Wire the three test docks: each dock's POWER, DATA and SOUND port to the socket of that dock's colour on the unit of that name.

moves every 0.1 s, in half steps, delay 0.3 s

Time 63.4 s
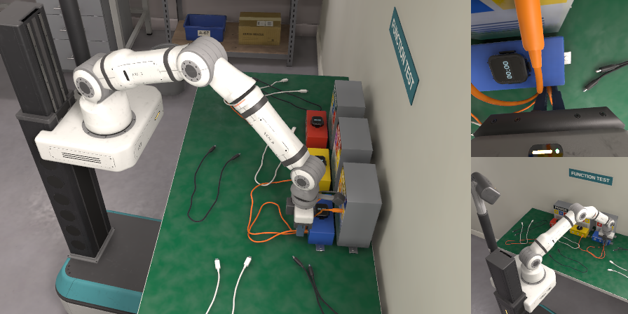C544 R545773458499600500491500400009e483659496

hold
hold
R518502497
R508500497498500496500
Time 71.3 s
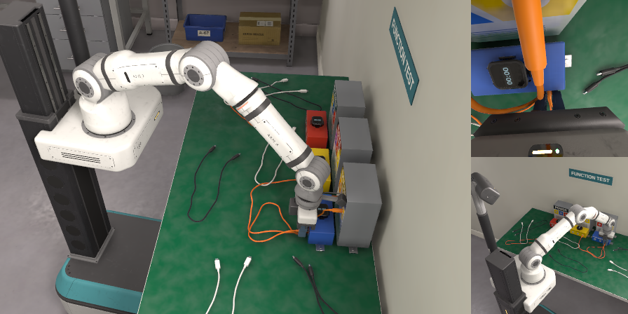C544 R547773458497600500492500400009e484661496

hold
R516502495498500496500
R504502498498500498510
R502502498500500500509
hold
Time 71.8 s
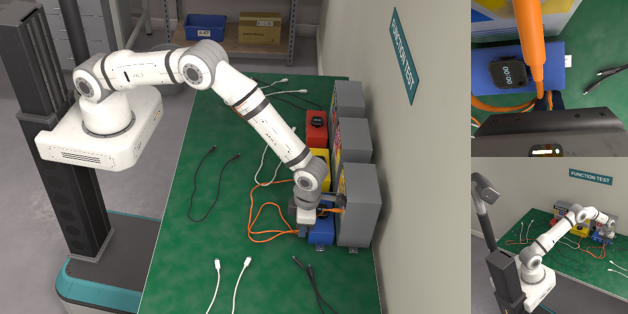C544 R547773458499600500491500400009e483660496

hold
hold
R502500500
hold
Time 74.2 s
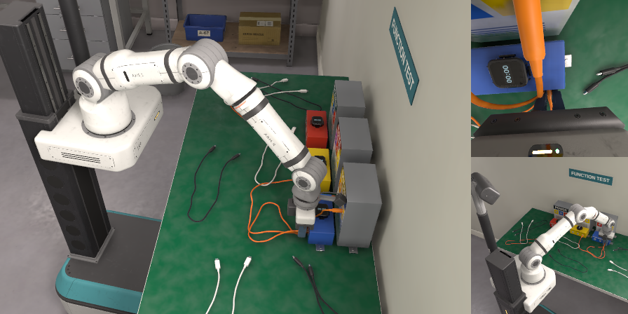C544 R546774458502600500491500400009e483659496

R528498494498500500500
R528498494498500504500
R528498494498500504500
hold
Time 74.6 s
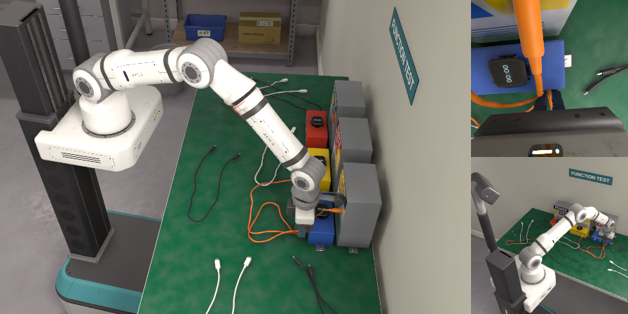C544 R546773458500600500491500400009e483660496

hold
R528500494497502492500
R528500494497502488500
hold
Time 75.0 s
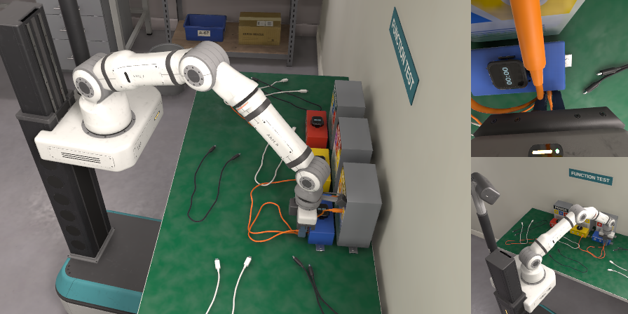C544 R546773458497600500492500400009e484662496

hold
R516500495498500494500
R504500498498500498510
R502500498498500498509
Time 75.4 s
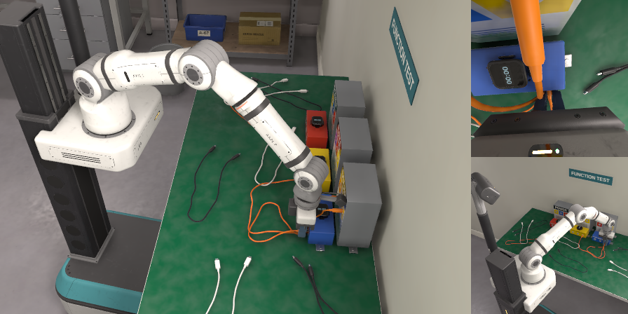C544 R546774458499600500491500400009e484661496

hold
hold
hold
hold
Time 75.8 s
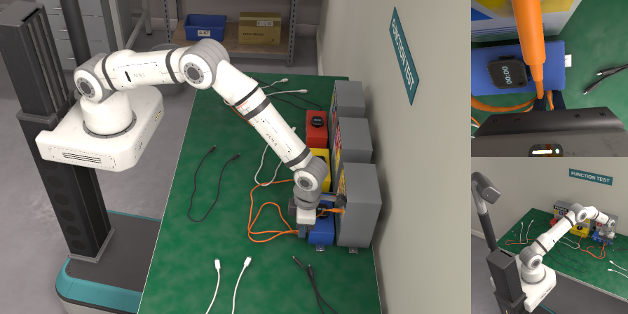C544 R546773458499600500492500400018e483660496

R502500500
hold
R502498500500500500482
hold
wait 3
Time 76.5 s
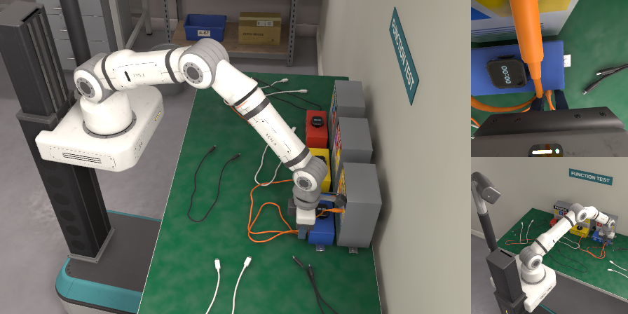C544 R546773458500600500491499400014e483659496

hold
R506500498500500498500
R510500497500500496500
R516500497
R520500497
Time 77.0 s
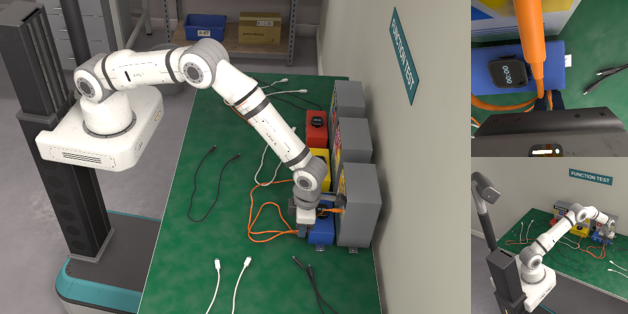C544 R546773458500600500492500400009e483659496

R526500494498500494500
R530500494497500492500
R530502494497502488500
R530502494497502484500
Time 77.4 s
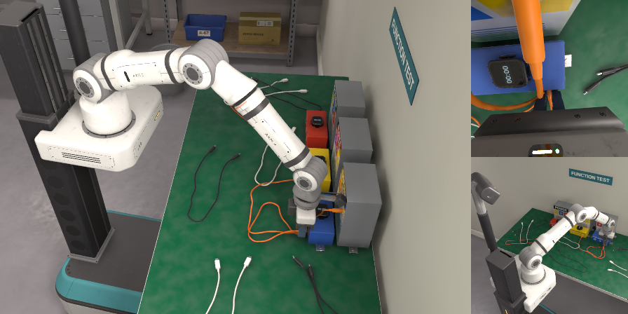C544 R546773458499600500492500400009e483660496

hold
hold
R528500494498500494500
R528500494498500500500
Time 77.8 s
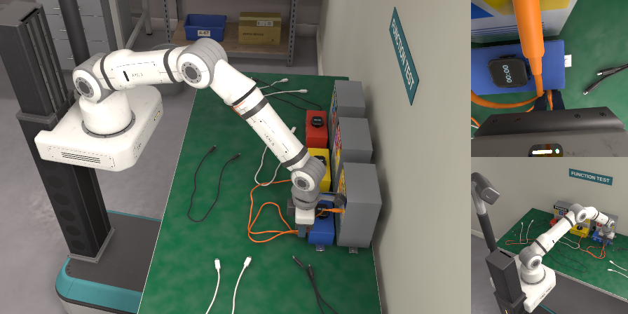C544 R546774458502600500491500400009e483659496

R528498494498500504500
R528498494498500504500
hold
hold
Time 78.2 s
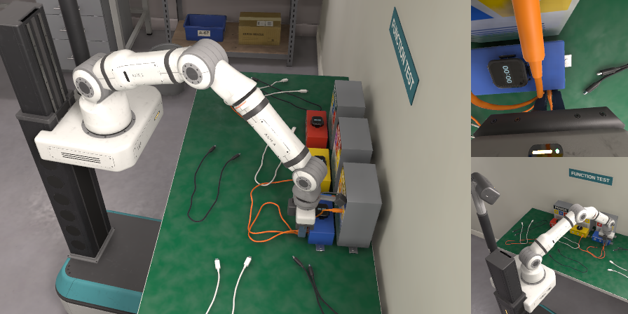C544 R546773458498600500491500400009e484661496

R528500494497502492500
R528500494497502488500
hold
hold
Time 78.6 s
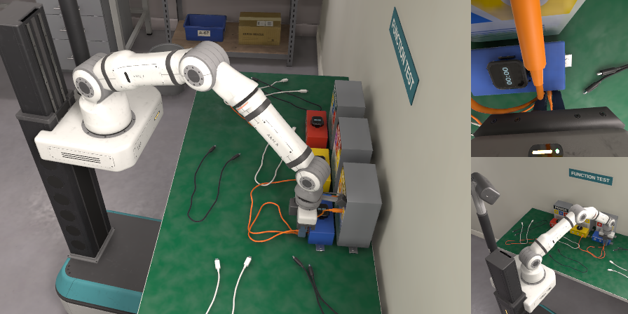C544 R546773458498600500491500400009e484661496

R516500495498500494500
R504500498498500498510
R502500498498500498509
hold
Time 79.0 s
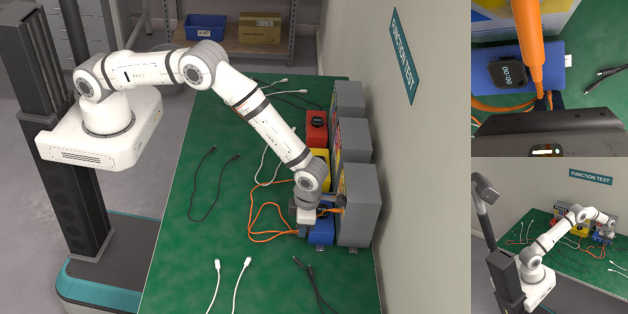C544 R546773458499600500491500400009e483660496

hold
hold
hold
hold
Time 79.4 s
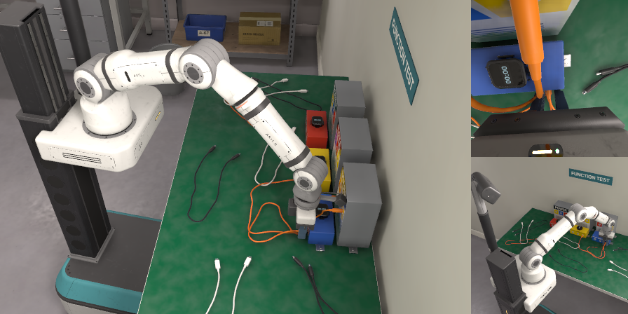C544 R546774458499600499491499400018e483660496

R502498500
R502498500500500500482
hold
hold
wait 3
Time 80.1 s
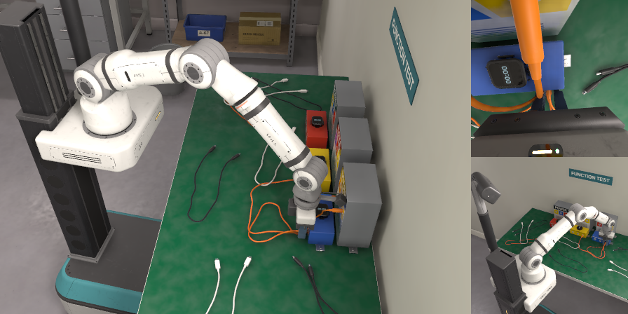C544 R546773458499600499492499400010e483659496

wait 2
R506500498500500496500
R510500497
R516500497500500496500
R520500497
R526500494498500494500
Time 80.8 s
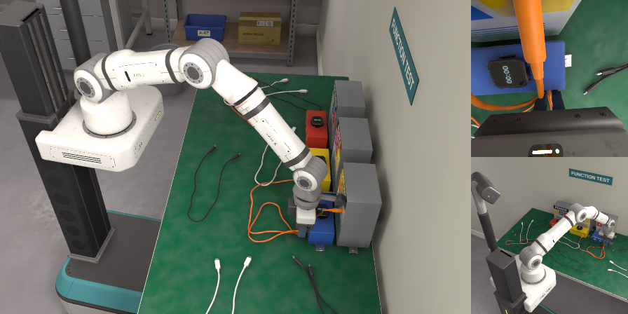C544 R546774458500600500492500400009e483660496

R530500494
R530500494497502488500
R530502494497502484500
hold
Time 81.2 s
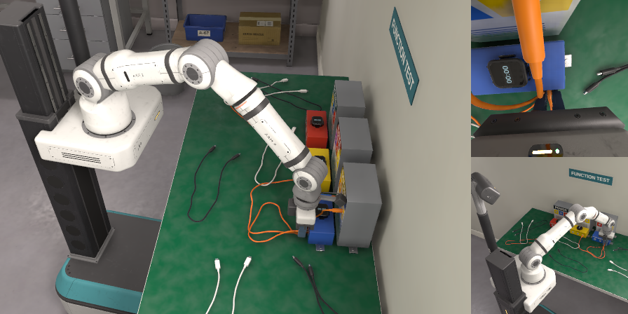C544 R546773458500600500492500400009e483660496

hold
R528500494498500494500
R528498494498500500500
R528498494498500504500
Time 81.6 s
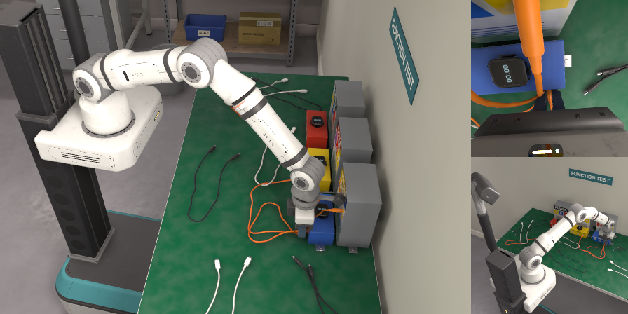C544 R546774458502600500491500400009e483659496

R528498494498500504500
hold
hold
R528500494497500492500
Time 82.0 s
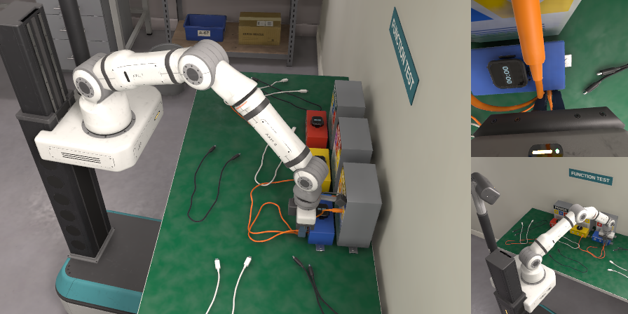C544 R546773458497600500492500400009e484662496

R528500494497502488500
hold
hold
R516500495498500494500
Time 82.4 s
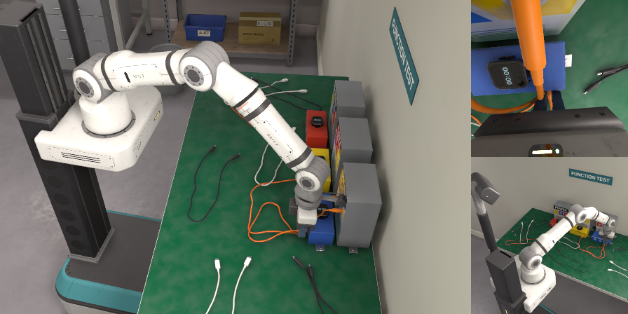C544 R546773458498600500492500400009e484661496

R506500498498500498510
R502500498498500498509
hold
hold
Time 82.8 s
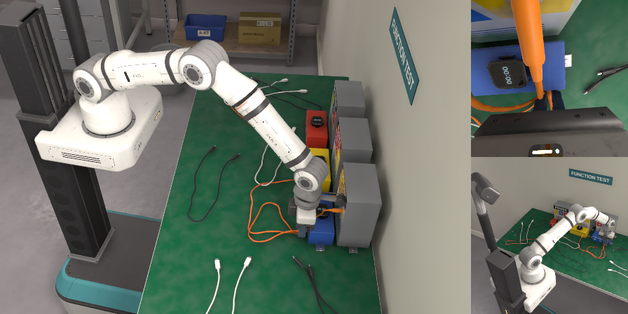C544 R546773458499600500491500400009e483660496

hold
hold
R502498500
hold
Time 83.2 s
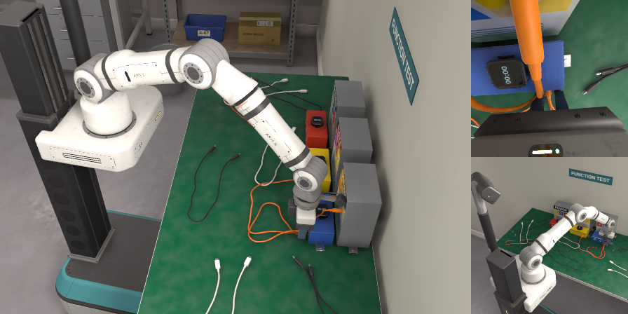C544 R546773458499600499491499400018e483659496

R502498500500500498482
hold
hold
hold
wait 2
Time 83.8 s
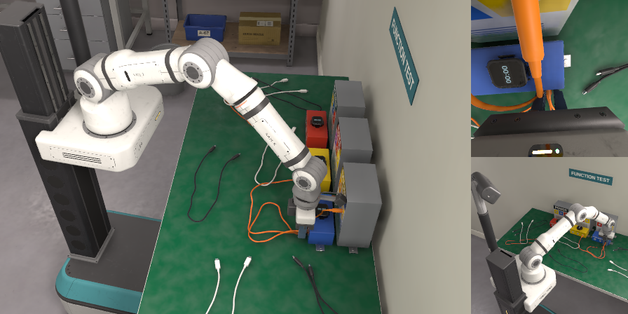C544 R546773458500600499492499400009e483659496

hold
hold
R502500498500500500510
R502500498500500500509
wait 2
R500498500
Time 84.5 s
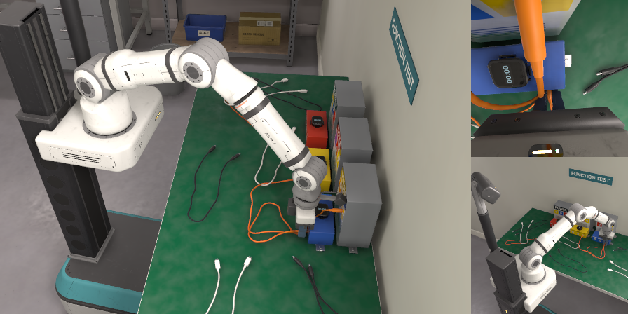C544 R546773458500600500492500400015e483659496

R496498500
hold
R496500500
hold
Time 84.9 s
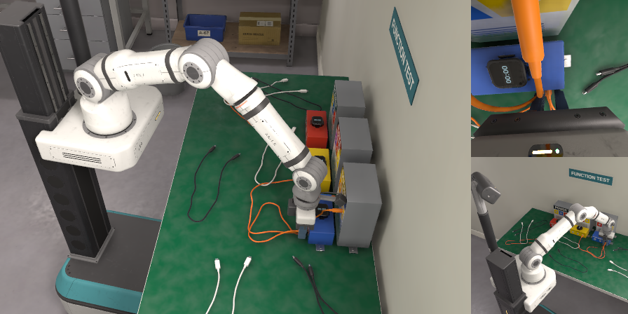C544 R546773458500600500492500400018e483659496

hold
hold
R498484500500500500507
R496466500
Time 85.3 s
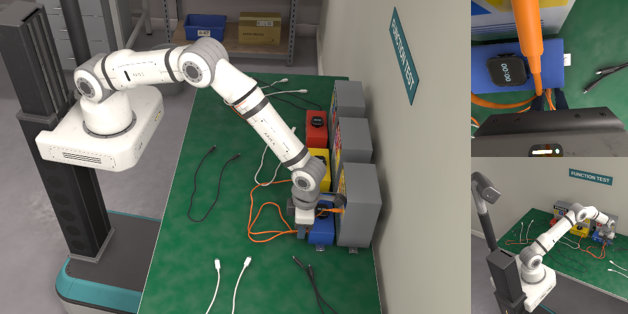C544 R546773458500600499492500400018e482658496

R492436501
R490412503
R488400507
R491406517500496500500
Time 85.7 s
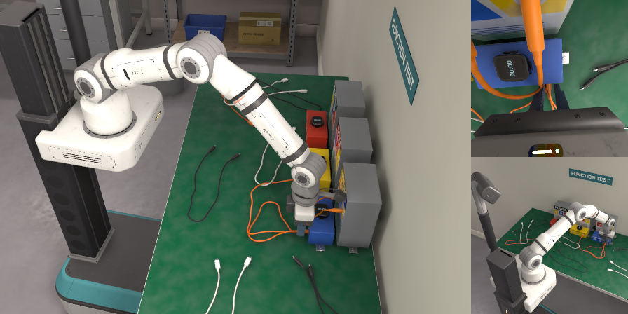C544 R545766458500600499492499400025e480653497

R497442552500484502500
R506484588500474502500
R511508604500468500500
R509512604500468500500
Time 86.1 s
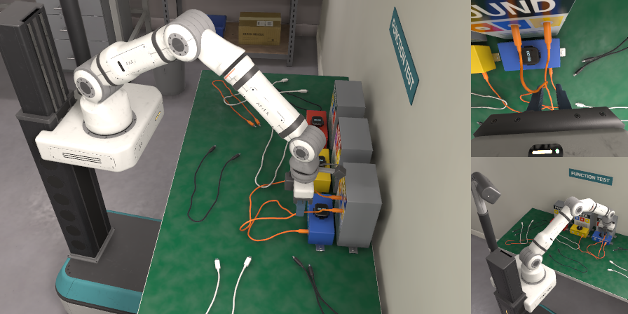C544 R543748463500600499497499400025e475641502

R507512604502468500500
R509512606502468500500
R509512608500468500500
R507512608500466500500
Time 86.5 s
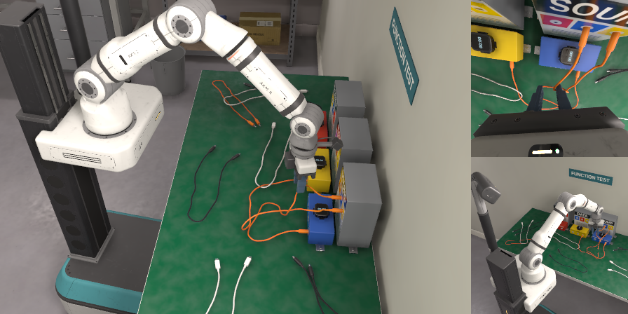C544 R545750486500600499520499402025e476637514

R500516620502466504500
R491520641506466508500
R492494499500504500500
hold
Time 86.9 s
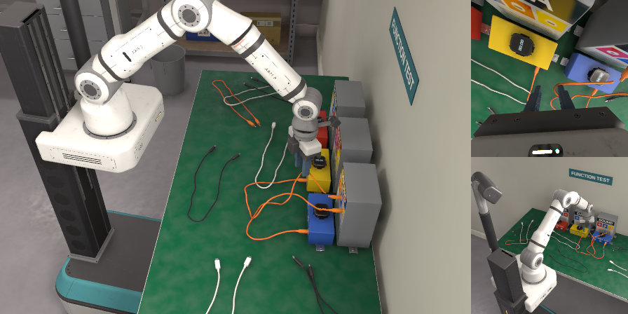C544 R550752501504600496541494409035e478635524

hold
R490504527508496505503
hold
R491504523
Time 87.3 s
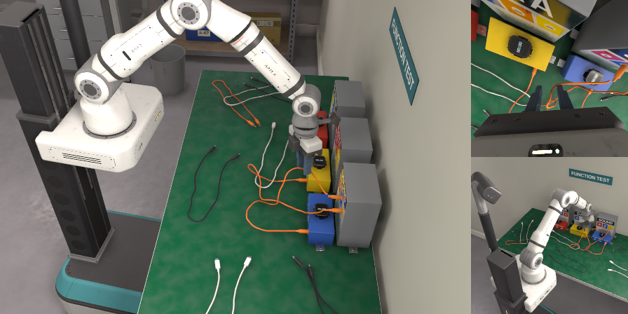C544 R550750498505600492538491408029e477634522

hold
R493504516
R493502516
R493502514506498504507
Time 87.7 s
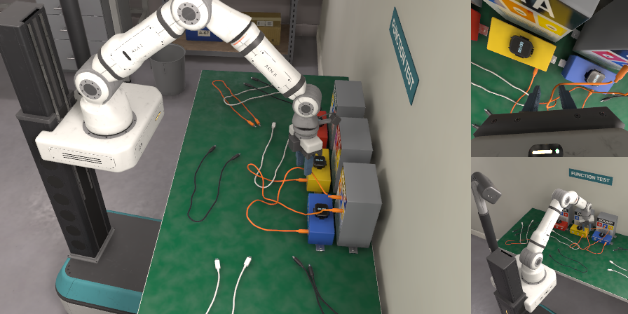C544 R550751498505600493538492408036e477635522

R493502512
R495502512
R495502512
R495502510
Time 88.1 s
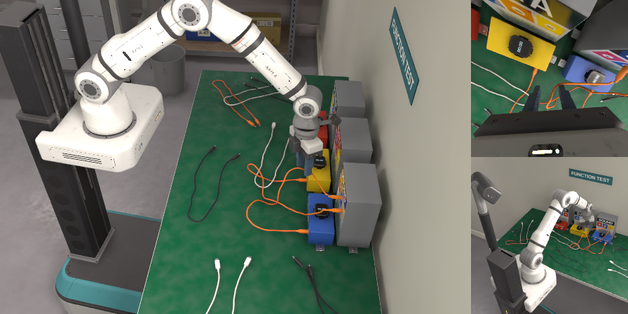C544 R550751498504600494539493408036e477635522

R495502508504498502510
R496500502506498504500
R497496490508498503500
R497494480510498503500
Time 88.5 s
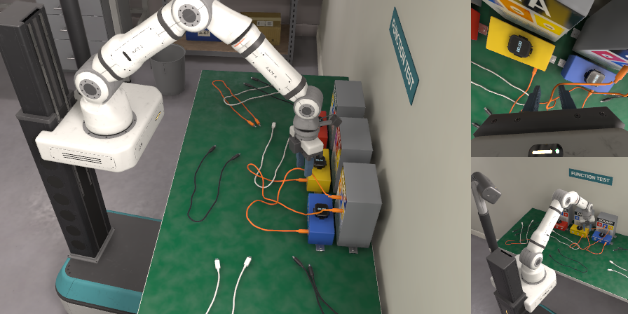C544 R550751498504600495539494408047e478635521

R494486476508500503500
R491480477506500504490
R491476479502500504500
R491476481
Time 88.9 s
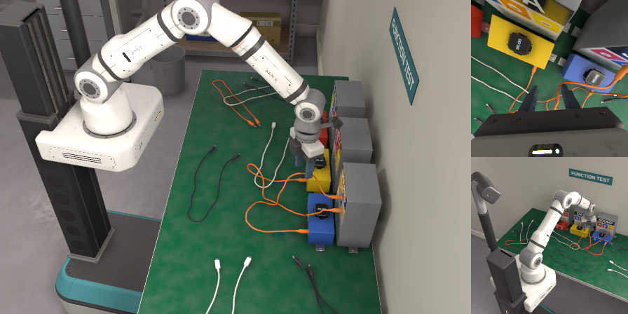C544 R549749495501600500540500408046e477636518

R491480487
R494488492
hold
hold
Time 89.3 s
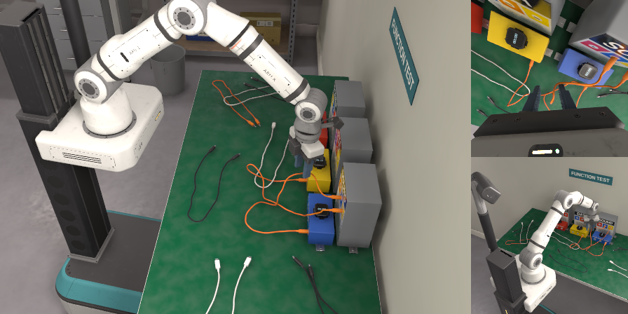C544 R547745491500600501540501408036e475634516

hold
R503492490498506500500
R507482480498514500500
R508472467498522500500
R511464459498528500500
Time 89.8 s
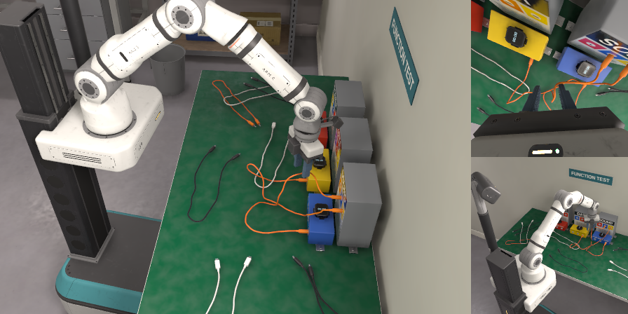C544 R547743490500600501538501408036e475634516

R513460457500532500500
R513462457500532500500
R511462457500530500500
R510460463500528500500
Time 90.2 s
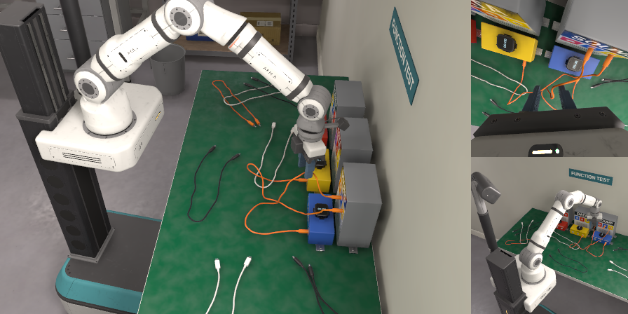C544 R549737483500600500523500403036e474635513

R504462472500524500500
R499468482500520500500
R496474492500512500500
R494480496500508500500
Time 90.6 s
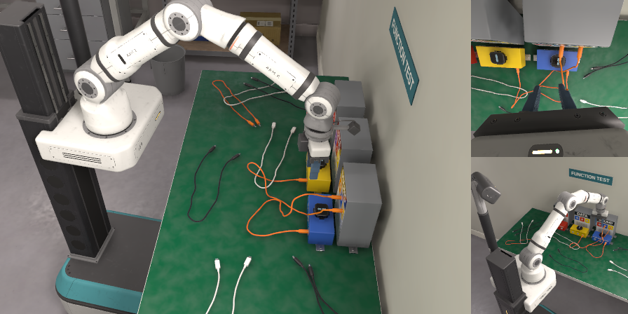C544 R552729474500600500500500400036e474636510

hold
R498498500
hold
hold
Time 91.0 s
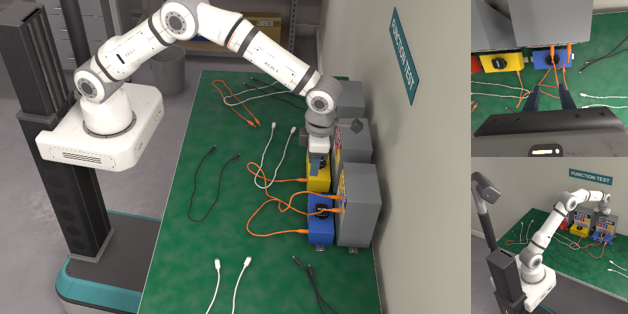C544 R551724472500600500491500400036e472634510

R499504514500494500489
R500512532500488500500
R502522560500480500500
R501528582500472500500
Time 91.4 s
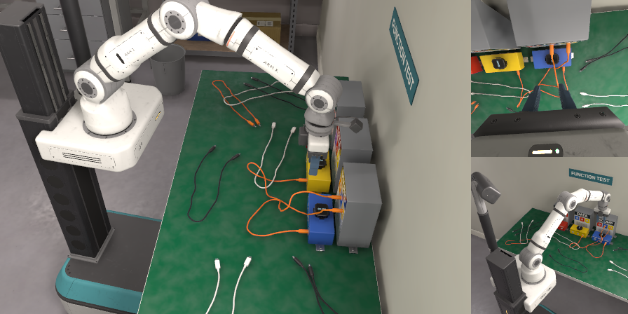C544 R551724473499600500493500400036e472634510

R500532596500466500500
R500536600500464500500
R502538602500466500500
R502536600500466500500
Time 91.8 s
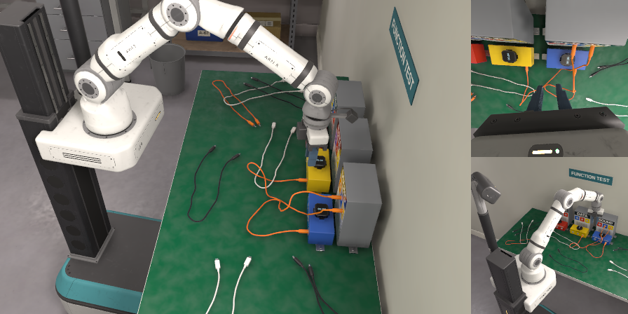C544 R551730490499600500513500401025e473631518

R500534600500464500500
R500536600502464500500
R502536602502466500500
R502536602502466500500
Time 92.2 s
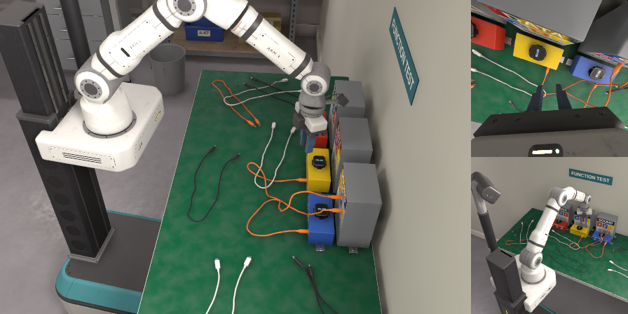C544 R551738511499600499538500408025e475631528

R502536600500464498500
R500538600500464498500
R500536600502466500500
R502536600502466500500
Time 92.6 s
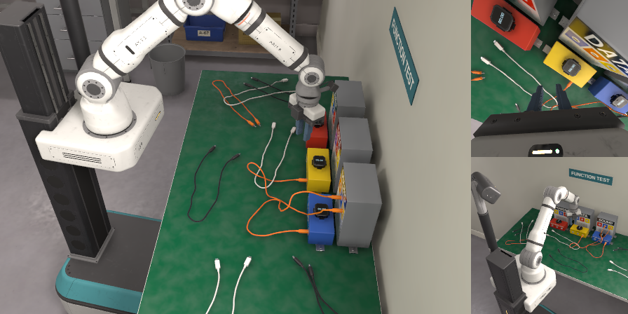C544 R552746533500600500561500421025e478633538

R502536600500464500500
R502536600500464500500
R500534594502468500500
R499530584502472500500
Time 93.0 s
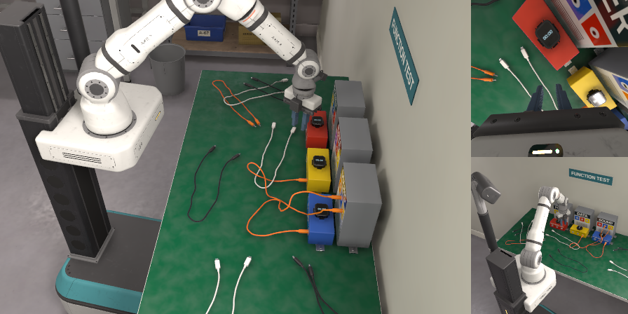C544 R552754555500600500580500440025e481637549

R500522562500478500500
R501514540500486500500
R501506518502494500500
R500500506
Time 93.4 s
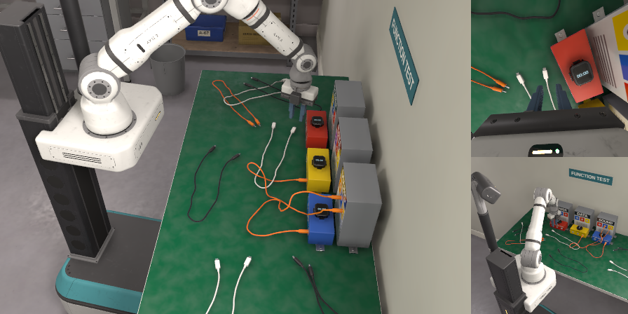C544 R553761573499600499591500459025e484642559

hold
hold
R498512496500500498500
R496528492
R493546488498498500500
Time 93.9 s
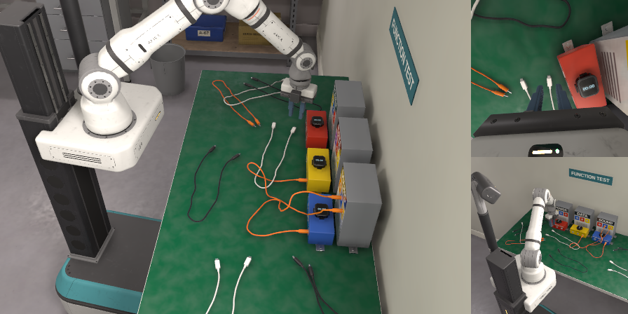C544 R553762576499600500592501461025e484643560

R491558489
R494552492
R498536496
R500522500
